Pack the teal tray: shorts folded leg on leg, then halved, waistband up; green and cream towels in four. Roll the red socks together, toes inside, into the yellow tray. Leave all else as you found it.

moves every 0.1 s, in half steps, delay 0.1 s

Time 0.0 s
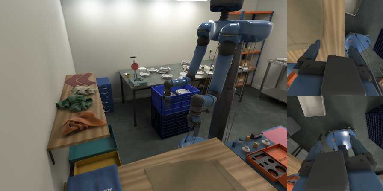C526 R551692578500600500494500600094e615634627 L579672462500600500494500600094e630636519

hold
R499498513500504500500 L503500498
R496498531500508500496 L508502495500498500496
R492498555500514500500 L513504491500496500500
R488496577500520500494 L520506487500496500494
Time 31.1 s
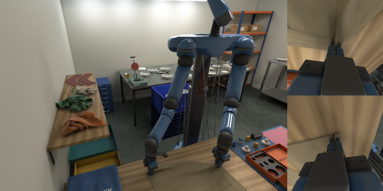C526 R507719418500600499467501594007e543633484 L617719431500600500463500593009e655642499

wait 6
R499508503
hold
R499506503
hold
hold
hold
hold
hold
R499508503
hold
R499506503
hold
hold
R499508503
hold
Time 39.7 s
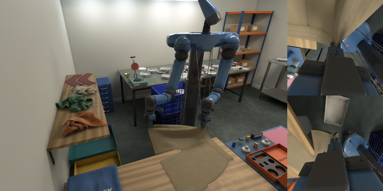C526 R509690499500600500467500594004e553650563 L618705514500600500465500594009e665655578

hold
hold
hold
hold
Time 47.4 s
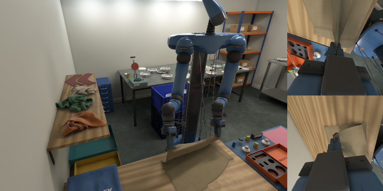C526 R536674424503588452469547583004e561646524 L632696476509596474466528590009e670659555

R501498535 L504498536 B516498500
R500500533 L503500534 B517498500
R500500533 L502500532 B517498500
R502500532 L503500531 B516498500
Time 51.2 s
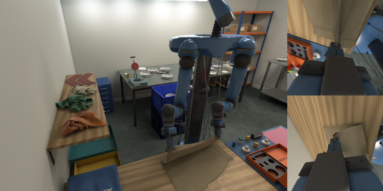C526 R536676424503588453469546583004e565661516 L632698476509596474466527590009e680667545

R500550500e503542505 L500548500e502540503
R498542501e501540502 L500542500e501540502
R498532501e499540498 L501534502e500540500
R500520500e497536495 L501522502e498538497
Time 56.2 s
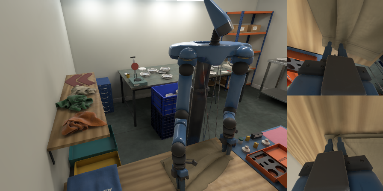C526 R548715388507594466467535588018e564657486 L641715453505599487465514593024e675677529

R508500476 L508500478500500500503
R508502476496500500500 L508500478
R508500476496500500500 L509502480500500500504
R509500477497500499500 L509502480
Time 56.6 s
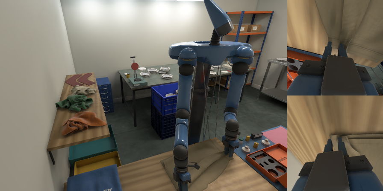C526 R550715383507593463467537587021e565653481 L642715448505599487465514593024e674676526

R508498476496500500500 L508500478
R508500476496500500500 L508500476
R508500476497500499503 L508500478
R507500481497500499500 L506500484
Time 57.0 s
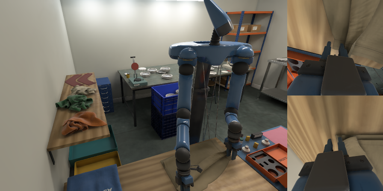C526 R552716377507592461468539586021e565649477 L644715443505599487465514593028e674675522

R504498488 L504500488
hold
L502498499
R500500500
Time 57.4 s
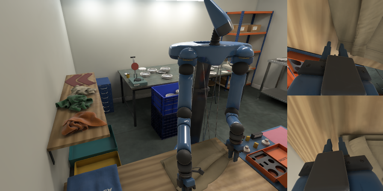C526 R553715374507591460468540586024e565646474 L645715441505599487465514593028e674674520

hold
hold
hold
hold
hold
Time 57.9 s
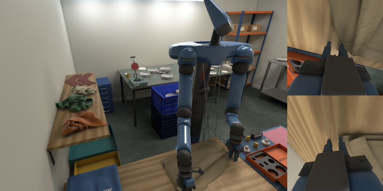C526 R553716374507591460468540586024e565645474 L646715441505599487465514593028e674674520

R502486511499500498507 L492486505500500500507
R503472524499500498520 L482472509500500500517
R506462539 L472458516
R508454550500500500522 L464452521500500500512
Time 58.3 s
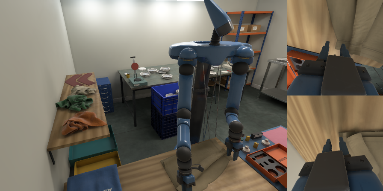C526 R553712378508591459468541586035e566650478 L643711442505599487465514593044e673674520

R511462562503500501500 L457460523499500498500
R512474571506500501500 L456474524497500499500
R511482573509500499500 L456484524494500499500
R513486575509498499500 L456488524494500499500
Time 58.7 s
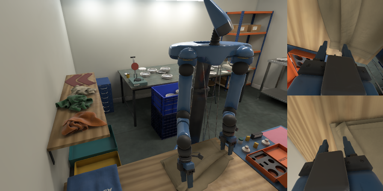C526 R556704392507592462468539586050e568662490 L633703447505599485465516592050e669673520

R513490575509498499500 L457490523494500499500
R513492575511498498500 L459492521493500497500
R513492575511498498500 L462494522
R512496578509500499500 L462494522496500498500
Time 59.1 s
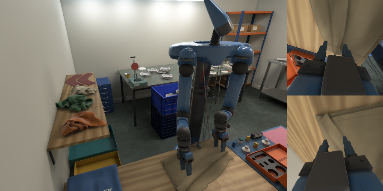C526 R558702408508594468467533588050e570669501 L624702452507598480466521592050e665673522

R511498576509500499500 L462496519494500499500
R511498573509498499500 L464496518494500499500
R510498560507498500500 L472498516
R505500542504500500500 L480500510497500499500
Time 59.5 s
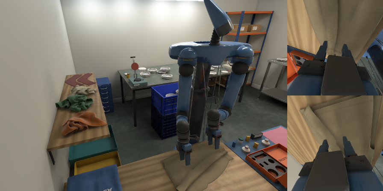C526 R560701425509596473467528590050e572674511 L616701456509597477466525591050e662673524

R504502521503500498500 L490500506
R502502506
hold
hold
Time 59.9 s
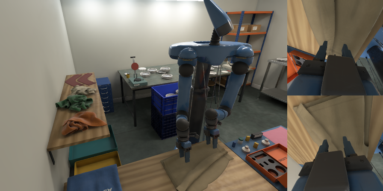C526 R561701429509596475467527591050e573676515 L614701457509597476466526590050e661672525

R507502496498500501505 L497502495499500498505
R513504491497500499515 L495504489496500498515
R522508486494500499500 L492508484494500499500
R526512481493498497518 L493512481492500498523
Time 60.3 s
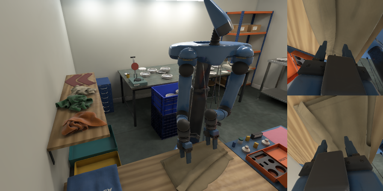C526 R563702428510596474467528590065e573676515 L613702455510596474466528590060e660672524

R526516478493498497500 L493516478492500498500
R525516477492500498511 L495518477493500497512
R522518479492500498500 L498518478491500497500
R516520478492500498503 L500520478491502497500
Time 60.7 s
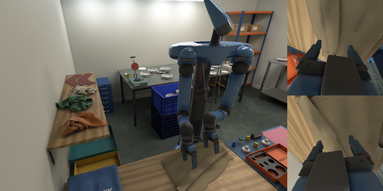C526 R569705423511594469467533588087e575676516 L612705450512594469467533588087e659671523

R514524477493500497500 L506524480
R510526479 L506524480497500499500
R507520481 L505522485
R505514485 L504516488498500501503
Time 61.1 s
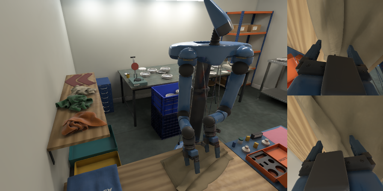C526 R571711418513593465467537587090e575676515 L613711446513593465468537587087e659671523

R503508491 L505506490
R503502491 L505502490
R506498484 L505500485
R509498477 L506498480
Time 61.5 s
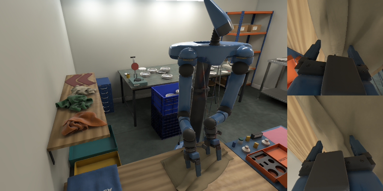C526 R572712415513593465467537587090e575675513 L614712443513593465468538587090e660671522

R510498475 L508498478
R508500476 L509500477
R508500476 L509500477
R510498475 L508498478
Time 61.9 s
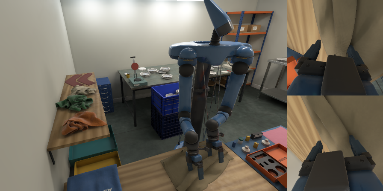C526 R574712410513593465467537587090e576673509 L616712438513593465468537587090e659670519

R508498476 L508498478
R508498476 L509500477
R511500476 L508500478
R510500475 L508500478
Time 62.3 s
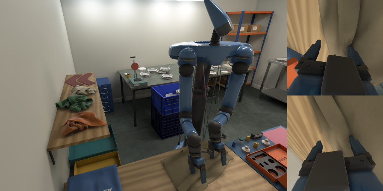C526 R576712404513593465467537587090e576671504 L618712433513593465468537587090e659669516

R508500476 L509498477
R508498476 L509500477
R509498477 L508500478
R508498476 L508498478
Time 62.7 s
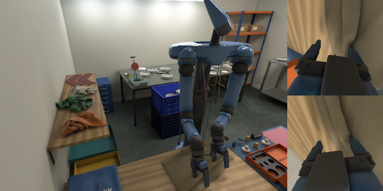C526 R578712399513593465467537587090e577668499 L619712428513593465468537587090e659667513

R508500476 L508498478
R510500475 L508500478
R510500475 L508500478
R508498476 L508498478
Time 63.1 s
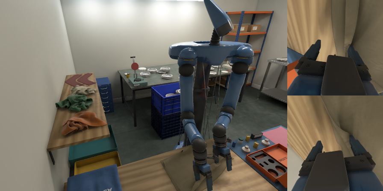C526 R581712393513593465467537587090e577665494 L621712424513593465468537587090e659665510

R508500476 L508500478
R508500476 L507500477
R508500476 L508500476
R510498475 L509500477
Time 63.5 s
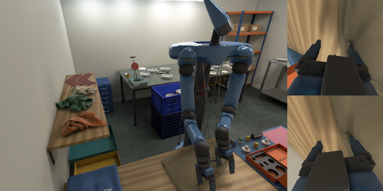C526 R583712388513593465467537587090e578661488 L623712418513593465468537587090e658663507

R510498475 L508500478
R509500477 L508498478
R507500481 L506498484
R503500486 L505500490
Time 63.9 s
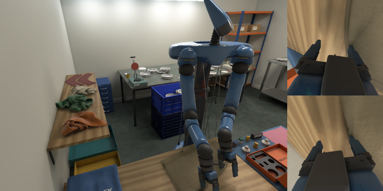C526 R585712382513593466467537587090e579657483 L625712414513593465468537587090e658661503

R501498494 L503498493
L501498497
R500498500
hold
R500498500498498501494 L500498500500498500494
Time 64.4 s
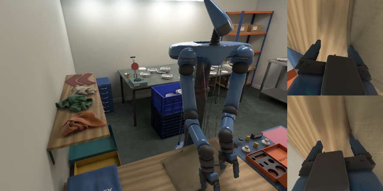C526 R585712381513593465467537587090e579655481 L625712412513593465468538587090e658660502

R499488503499494503500 L498490501501494502500
R499476506500488504484 L497478499503488505483
R497462509500480507500 L496466498504480509500
R494456513499474510488 L494462499503474512478
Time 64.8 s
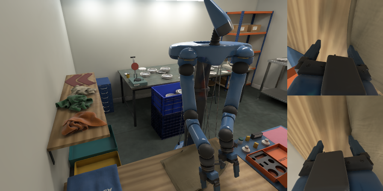C526 R585710381513593466462537585078e579656482 L625710412513593466463536586088e658659501

R495464518500472512500 L493468500503470512500
R494478520500472512500 L493478500504470509500
R492488522498470511500 L491488501504470509500
R493494523497470509500 L488494500503470508500
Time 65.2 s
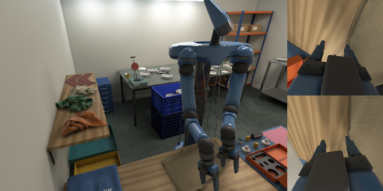C526 R584702385512594468443533575066e578657483 L624703412512595471442530576066e656656498

R495498529498470508500 L488496500503470508500
R494498532498470511500 L488494500503470508500
R492498536498472511500 L489496502502468506500
R493498538498472508500 L488496503502468506500
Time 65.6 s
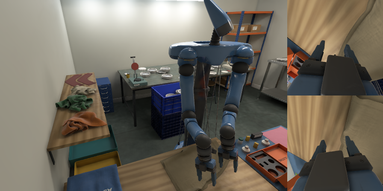C526 R582701391512594468424529558066e578661489 L621702412512596476424524561066e654653495

R494498542498470508500 L486498504503470508500
R494500547498470511500 L484498505503470508500
R494500549498470511500 L482496505501470509500
R493498552498470511500 L483496506501470509500
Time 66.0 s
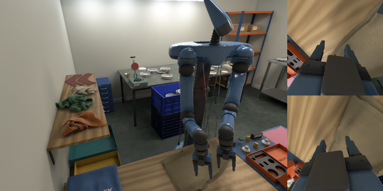C526 R580701400512594469411524539066e577667496 L618702413512597480411519541066e652649493

R493498556497472509500 L483496506503470508500
R493500559498472508500 L480498506503470508500
R492500562499470510500 L478498507503470508500
R494500565498470511500 L477498508502470506500
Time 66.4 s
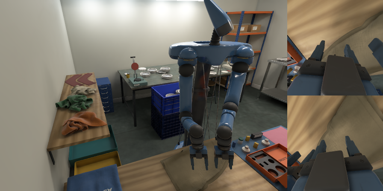C526 R579701413512594469403518517066e577672506 L614701414510598484403513519066e650646491

R494500568498470511500 L477498508502470506500
R492500572499470510500 L476498511503468508500
R492500576498472508500 L475498509503468508500
R493500578497472509500 L475500509503470508500
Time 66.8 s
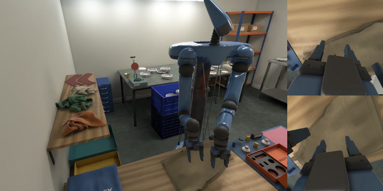C526 R577701428511595470401510494066e577677519 L608701415508599488400508495066e647643490

R492500581498470511500 L472498511501470509500
R492500581499472510500 L473498513501472509500
R495500567500478507500 L478500510502478506500
R497500547500484504500 L484500505502484503500
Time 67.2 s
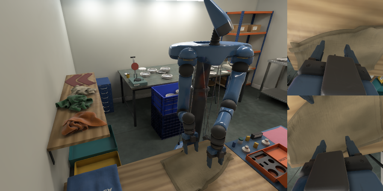C526 R575701446511595470404502472066e578680534 L602701418504599491404502472066e645640489

R498500523499492503500 L492500503501492502500
hold
hold
hold
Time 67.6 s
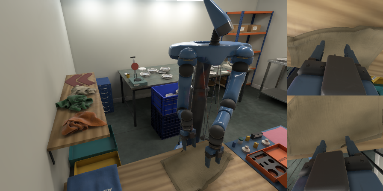C526 R574701452511595470406499465066e579681540 L600701419503600492406500465066e644639489

L502498499
R503500498 L503498498500498500500 B499500499
R506500494500498500500 L508500495 B499501496
R508500490500496500500 L512500492500498500500 B498502493
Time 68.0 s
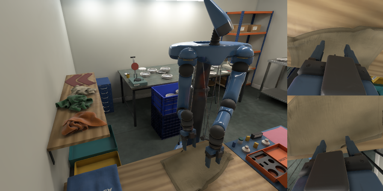C526 R575701452511595471406500465066e579681540 L600701418503600492406500465066e644639489

R512500485500496500500 L517500489500496500500 B497503490
R515500483500496500500 L520498487500494500500 B496503488
R517498482500494500500 L525498487500494500500 B496504485
R518498476500492500500 L528498484500494500500 B495504483
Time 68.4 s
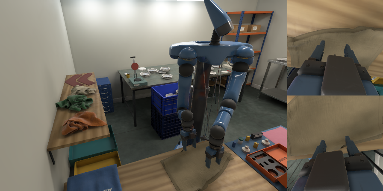C526 R575701452511595471406500465066e579681540 L601701418503600492406500465066e644638488

R520500473500492500500 L530500481500492500500 B495505481
R525500472500492500500 L532500479500492500500 B494505480
R527498471500492500500 L535500477500492500500 B494505479
R526498469499492498500 L538500478500492500500 B494505479
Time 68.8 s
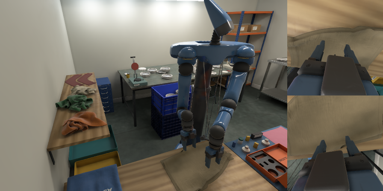C526 R574701452511595471407499464066e579680540 L600701418503600492406500465066e644638488

R526498469499492498500 L535498477500490500500 B494506478
R526500469500490500500 L535498477500490500500 B494506477
R526500469500490500500 L535498477498492501500 B494506478
R526498469500492500500 L535500477499492498500 B494505479
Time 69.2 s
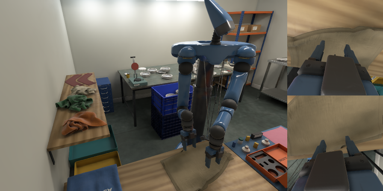C526 R574701452511595471407500464066e579679541 L600701418503600492407500465066e645639488

R525498472500492500500 L534500478499492498500 B494505480
R522498474500492500500 L530498481500492500500 B494505481
R519500478500494500500 L528500484500494500500 B495504483
R518500479500494500500 L525500484500494500500 B496504485
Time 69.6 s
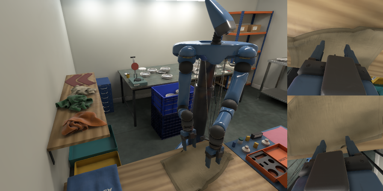C526 R574701452511595471407500464066e580677541 L600701418503600492406500465066e646639488

R514500481 L520500487500494500500 B497503487
R510500486499496498500 L514500489 B497503490
R508498490 L512500492500498500500 B498502493
R504498495500498500500 L507498496 B498501496
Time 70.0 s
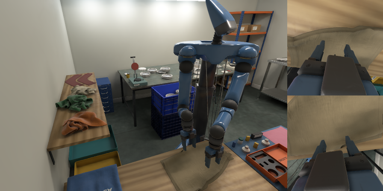C526 R574701452511595471406500465066e581676542 L600701418503600492406500465066e646639487

R503500498 L504498500
R506500498 L506500498500498500500 B500499498
R509500496500498500500 L512500497 B500499496
R515500493 L518500495500498500500 B500498493
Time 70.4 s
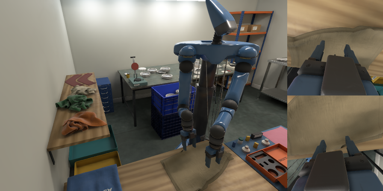C526 R575701452511595471406500465066e581676542 L601701418503600492406500465066e646640487

R522500490500496500500 L526500495500496500500 B500497491
R527498487498496501500 L533500493500496500500 B500497488
R531498485500494500500 L538500490500494500500 B499496486
R537498483500494500500 L543500489500494500500 B499495484
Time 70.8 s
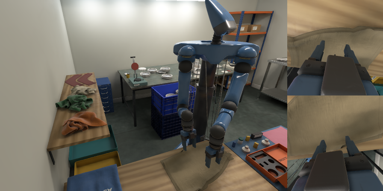C526 R575701452511595471406500465066e580676542 L601701418503600492406500465066e646643488

R540500481500494500500 L549498488500494500500 B500494483
R542500480500492500500 L553500487499492498500 B500494481
R547500477500492500500 L556500483499492498500 B499494479
R550498478499492498500 L559500484500492500500 B499494478
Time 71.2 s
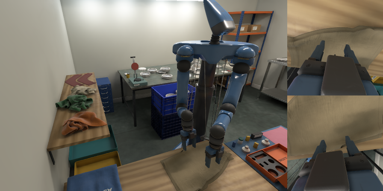C526 R574701452510595471406500465066e578675543 L600701418503600492406500465066e645648488

R551498479499492498500 L561498484500490500500 B499494478
R551498476500490500500 L562500486500490500500 B499493478
R550500475500490500500 L561500484502492499500 B499493477
R550500478500492500500 L559500484502492499500 B500493478
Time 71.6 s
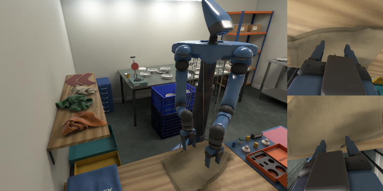C526 R574701452511595471406500465066e575673544 L600701419503600492406500465066e643652489

R548498479500492500500 L557498485500492500500 B500494478
R547500477500492500500 L557500485500492500500 B499494479
R545500478499492498500 L552500485500492500500 B499494481
R540498481499494498500 L549500488499494498500 B500495483
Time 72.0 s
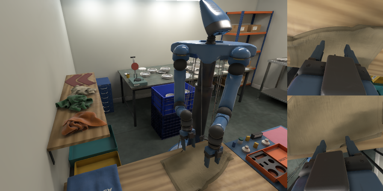C526 R573701453510595471406500466066e573671545 L599701419503600492406500466066e640656489

R535498485500494500500 L543500489499494498500 B500496484
R531498485500494500500 L536500489500494500500 B499496486
R525498487500496500500 L531500492500496500500 B499496489
R521500491500496500500 L526498495 B500497491
